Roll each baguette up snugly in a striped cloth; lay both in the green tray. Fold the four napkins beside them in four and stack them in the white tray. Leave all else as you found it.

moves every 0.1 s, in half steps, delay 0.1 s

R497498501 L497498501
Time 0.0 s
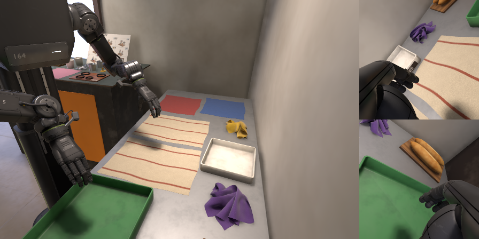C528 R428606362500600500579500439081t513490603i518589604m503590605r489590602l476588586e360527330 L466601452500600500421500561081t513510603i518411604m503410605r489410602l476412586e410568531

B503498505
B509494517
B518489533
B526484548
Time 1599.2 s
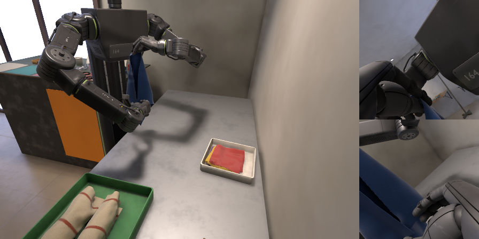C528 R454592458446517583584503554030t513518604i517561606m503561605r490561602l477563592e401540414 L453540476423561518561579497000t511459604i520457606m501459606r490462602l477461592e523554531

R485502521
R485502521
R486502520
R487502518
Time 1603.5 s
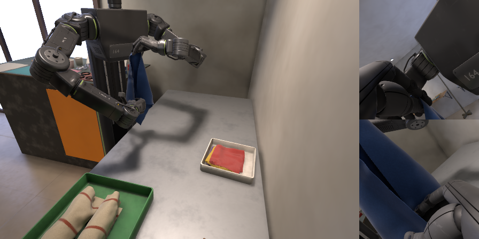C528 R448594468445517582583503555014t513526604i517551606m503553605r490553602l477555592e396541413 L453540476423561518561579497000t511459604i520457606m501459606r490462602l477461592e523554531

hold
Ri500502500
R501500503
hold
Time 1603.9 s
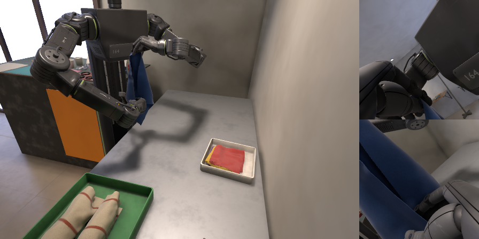C528 R448594468445517582583503555012t513527604i518551606m503552605r490552602l477554592e396541413 L453540476423561518561579497000t511459604i520457606m501459606r490462602l477461592e523554531

hold
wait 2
Rt500504500i500496500m500496500r500496500l500495500
R500498504t500505500i500495500m500495500r500495500l500494500
R501498505t500505500i500495500m500495500r500495500l501494500
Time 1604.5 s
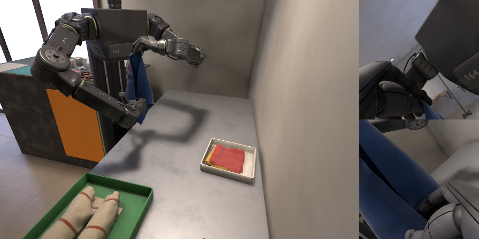C528 R448594468445517582583503555008t513529605i517549605m503550605r490550602l476551592e396541413 L453540476423561518561579497000t511459604i520457606m501459606r490462602l477461592e523554531

Rt500505500i500495500m500495500r500495500l501494500
R502500504t500505500i500495500m500495500r500495500l500494500
R502500504t500505500i500494499m500495500r500495500l500494499
Rt500506500i500493498m500494500r500495500l500495499
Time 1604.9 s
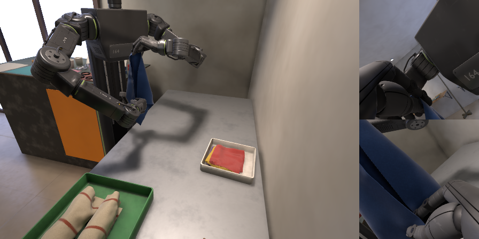C528 R449594469445517582583503555000t513533605i518545606m503544606r490544602l477543592e397541413 L453540476423561518561579497000t511459604i520457606m501459606r490462602l477461592e523554531

Rt500507499m500494499r500495500
Rt501513495i499492497m501496497
Rt502525491i498486494m501492496
Rt503532486i497483492m501490495
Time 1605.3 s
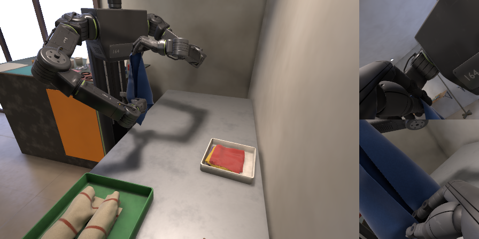C528 R449594469445517582583503555000t513533606i518543606m503542606r490538602l477540591e397541414 L453540476423561518561579497000t511459604i520457606m501459606r490462602l477461592e523554531

hold
Ri497483492
Rt502528487
hold
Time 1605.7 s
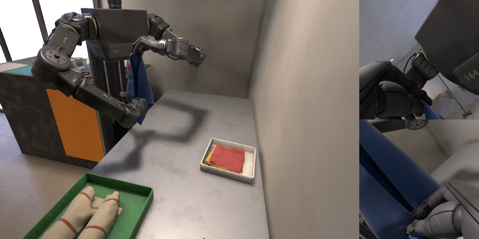C528 R449594469445517582583503555000t513536605i519544606m502540606r490538602l477539591e397541414 L453540476423561518561579497000t511459604i520457606m501459606r490462602l477461592e523554531

hold
hold
hold
hold
hold
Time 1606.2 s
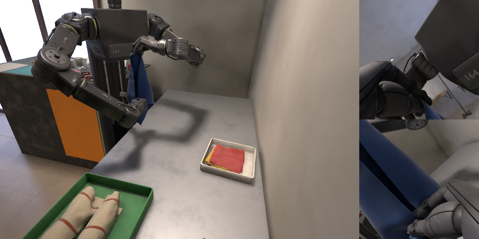C528 R449594469445517582583503555000t513536605i519544606m502540606r490538602l477539591e397541414 L453540476423561518561579497000t511459604i520457606m501459606r490462602l477461592e523554531

hold
hold
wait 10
R499498502 L501500503
R498496499498504499500 L502500501498498499500
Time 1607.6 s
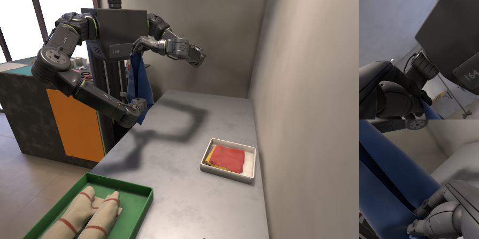C528 R449594469445517582583503555000t513536605i519544606m502540606r490538602l477539591e397541414 L453540476423561518561579497000t511459604i520457606m501459606r490462602l477461592e523554531

R497496494498508499500 L504500500498496499500
R497494489499514497500 L506500501498494499500
R495492485498520496500 L511502502497492501500
R492490482499524495500 L513502501497492501500
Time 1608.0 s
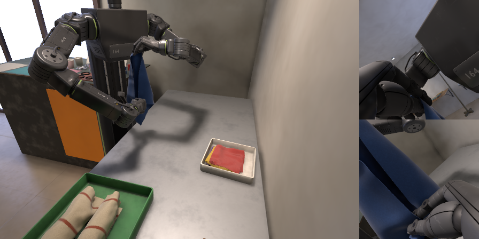C528 R449593467450518584586503551000t513536605i519544606m502540606r490538602l477539591e395541413 L454540475422561516562579498000t511459604i520457606m501459606r490462602l477461592e524554532

R491490476497530494500 L516502500496490500500
R491490472497532494500 L518502501496488500500
R490488469497536494500 L519502500496486500500
R490486469497538494500 L521504501496486500500e513496526
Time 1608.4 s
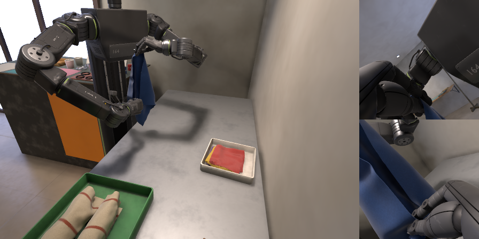C528 R448592463465521591593501536000t513536605i519544606m502540606r490538602l477539591e385539412 L457540475422561509562579500000t511459604i520457606m501459606r490462602l477461592e525554535

R489486468497540494500 L522504499496484500500
R489486468497540494500 L522504499496484500500
R489486468497540494500 L522504499496484500500
R490486469497540494500 L522504499496486500500
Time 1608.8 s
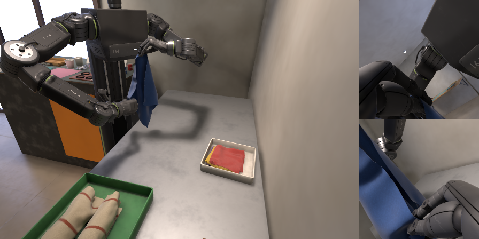C528 R447590458488524596599497513000t513536605i519544606m502539606r490538602l477539591e373537413 L461541474421561501561579504000t511459604i520457606m501459606r490462602l477461592e527554539

R492486470495540492500 L523504497494484499500
R492486470493538491500 L524506495494484499500
R493486473492538490500 L525508494494484499500
R493486473491538492500 L525508494496484500500
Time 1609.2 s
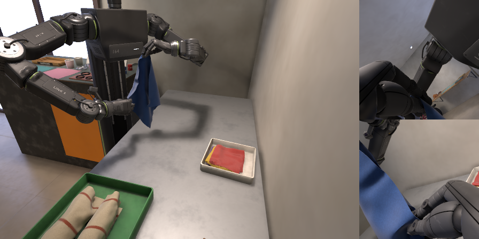C528 R447588452511527596599493491000t513536605i519544606m502539606r490538602l477539591e362535416 L465542472422562492561579507000t511459604i520456606m501459606r490462602l477461592e528554543

R494484475489538491500 L526510492497482498500
R495484476486536492500 L527510490495480497500
R497484477484536491500 L527512490495480497500
R499484478484536491500 L526512487495480497500
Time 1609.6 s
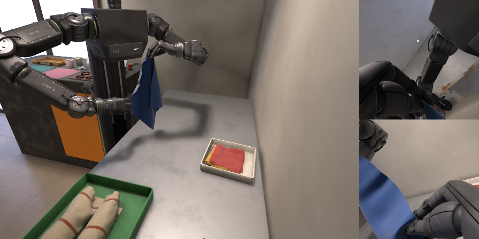C528 R447585447532532589595487471000t513536605i519544606m502539606r490538602l477539591e353532419 L469544470424562482561578511000t511459604i520456606m501459606r490462602l477461592e528555547

R499484478484536491500 L526514487495480497500
R501484479484536491500 L526514487495480497500
R500484481484536491500 L526512487495482497500
R500484481483536490500 L526512487495480497500e503498518
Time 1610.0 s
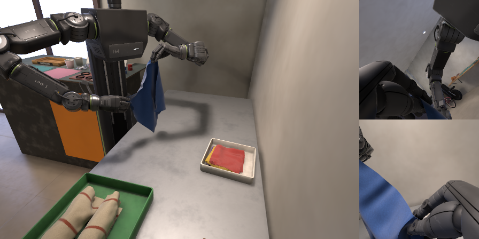C528 R447583443552538577586478453000t513536605i519544606m502539606r490538602l477539591e347530423 L474546467427563472561578516000t511459604i520456606m501459606r490462602l477461592e528556551

R500484481482536492500 L527512486495480497500e503498518
R500484481482536492500 L527514486495480497500
R500484481483536493500 L527514486495480497500
R501484479483536493500 L528514488495480497500
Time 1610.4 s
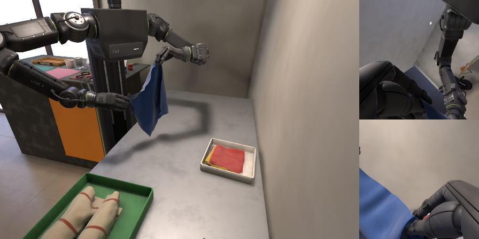C528 R448580439568542560573469439000t513536605i519544606m502539606r490538602l477539591e342528426 L478549464432563463560577521000t511459604i520456606m501459606r490462602l477461592e529556554

R502486478483536493500 L528514484495480497500
R504486477481534496500 L527514481495480497500
R507488476479532499500 L529514478496480495500
R510486476480530502500 L531516474496480495500
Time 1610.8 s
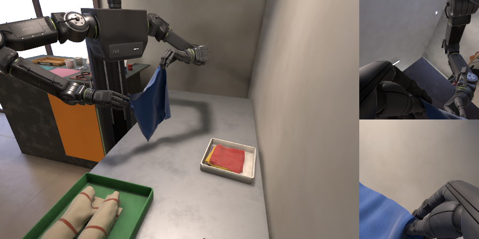C528 R449578434580544542559460430000t513536605i519544606m502539606r490538602l477539591e341527427 L483551460438563453559577525000t511459604i520456606m501459606r490462602l477461592e528557556

R511488474480528507500 L534518469496482495500
R514488473478528510500 L535518465496482495500e499502490
R516488470477526515500 L537520461497482494500e499500486
R518490469478524517500 L539520458497480494500e498500483
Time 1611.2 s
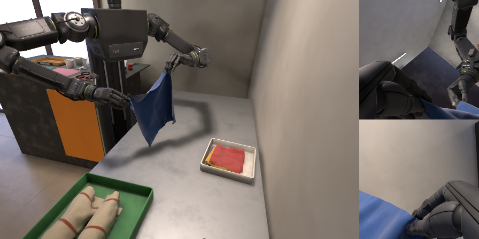C528 R451576428583551522549453426000t513536605i519544606m502539606r490538602l477539591e341527426 L489554455445563446558576530000t511458604i520456606m501459606r490462602l477461592e528558556

R519488467477522519500 L540520456497480494500e496502479
R521490468479522520500 L541522454497480494500e495504476
R521490468479522520500 L541522454497480494500e494504475
R521490468478522522500 L541522454497480494500e495504474
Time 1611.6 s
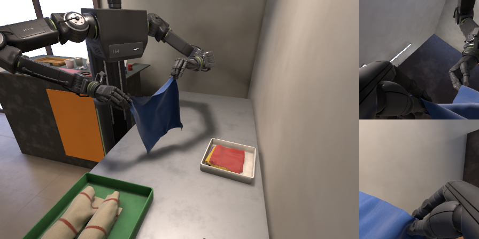C528 R454575422579561505544449426000t513536605i519544606m502539606r490538602l477539591e343529425 L496558446453564439557575535000t512458604i520456606m501459606r490462602l477461592e527558552

R521488468478520522500 L539520453497480494500e493502473
R521490468476520521500 L539520453497480494500e492502470
R521490468476522521500 L539520453497482494500e490504469
R521490468478522522500e545516478 L541522454497480494500e490504469
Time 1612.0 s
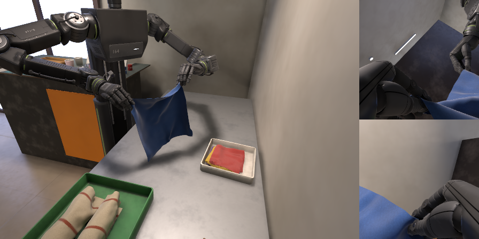C528 R458574415570570487542445428000t513537605i519544606m502539605r490538602l477539591e347531423 L503562438462565434555573540000t512458604i520455606m502460606r490462602l477461592e526559548

R523490469478522522500 L541522454497480494500e489504468
R524490468478522522500 L541520454497480494500e489502468
R523490469479520520500 L538520455497482494500e488502465
R522490471479520520500 L537518457497482494500
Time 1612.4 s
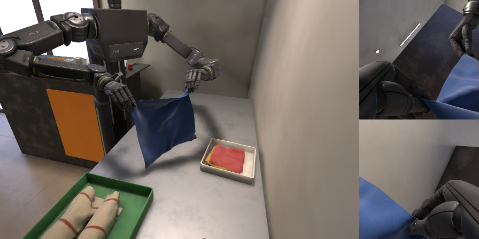C528 R461573409559575470540441430000t513537605i519545606m502539605r490538602l477539591e355534419 L511566429471565429553572544000t512458604i520455606m502460606r490462602l477461592e524559543

R518492473480518518500 L532518461497484494500
R517492475482518515500 L529516466497484494500
R516492481486514512500e534532497 L525514473498486496500
R514494485488512509500e526540504 L520510477498488496500
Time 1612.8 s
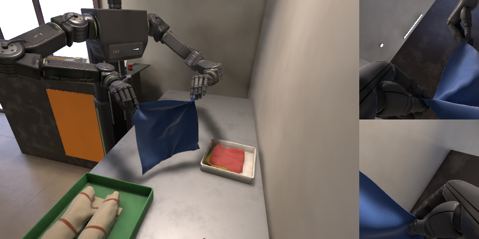C528 R464572404547577456539437432000t513537605i519545606m502539605r490538602l477539591e362537416 L516569422480564426551571548000t512458604i521455606m502460606r490462602l477461592e522560537

R508496491490508508500e517538507 L516506484
R504498493494506506500 L511502490499494497500
hold
R500498500
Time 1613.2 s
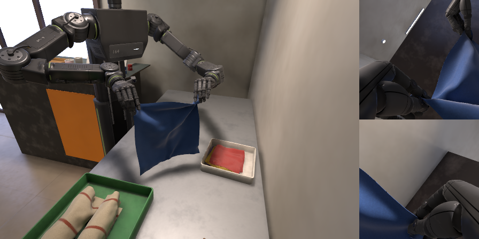C528 R466571401541577451539436433000t513537605i519545606m502539605r490538602l477539591e366542417 L519570419484564425550571550000t512458604i521455606m501459606r490462602l477461592e521560534

hold
L501498503
hold
hold
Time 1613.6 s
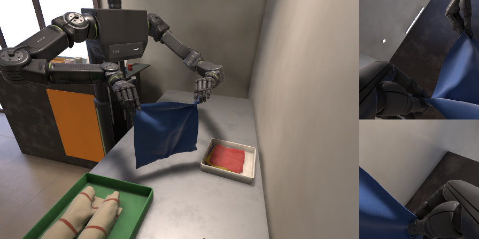C528 R466571401541577450539436433000t513537605i519545606m502539605r490538602l477539591e366543417 L519571419485564425550571550000t512458604i521455606m501459606r490462602l477461592e521560534

hold
hold
hold
hold
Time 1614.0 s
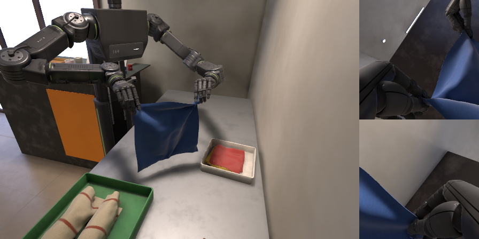C528 R466571401541577450539436433000t513537605i519545606m502539605r490538602l477539591e366543417 L519571419485564425550571550000t512458604i521455606m501459606r490462602l477461592e521560534

hold
hold
hold
hold
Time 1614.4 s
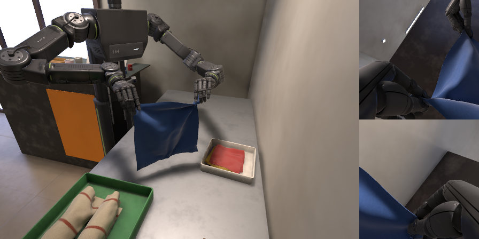C528 R466571401541577450539436433000t513537605i519545606m502539605r490538602l477539591e366543417 L519571419485564425550571550000t512458604i521455606m501459606r490462602l477461592e521560534

hold
hold
hold
hold
hold
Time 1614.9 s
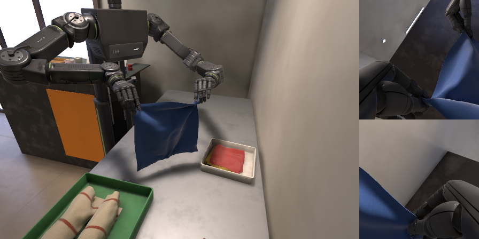C528 R466571401541577450539436433000t513537605i519545606m502539605r490538602l477539591e366543417 L519571419485564425550571550000t512458604i521455606m501459606r490462602l477461592e521560534

L498500503498500499500
R498500503 L500500504497498498500
R496500502498502499500 L500502504494496494500
R495502504 L499502506491494492500
R495504504500504500500 L498504508487492490500
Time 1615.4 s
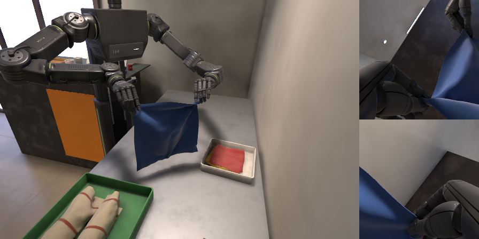C528 R466572401541576450538436433000t513537605i519545606m502539605r490538602l477539591e366543417 L520571419487563423551571549000t512458604i521455606m501459606r490462602l477461592e520561534

R494504503500504500500 L498506508485492486500
R494504503500506500500 L498508508483490485500
R494504503 L498508508483490485500
R494504503500504500500 L498506508485490486500
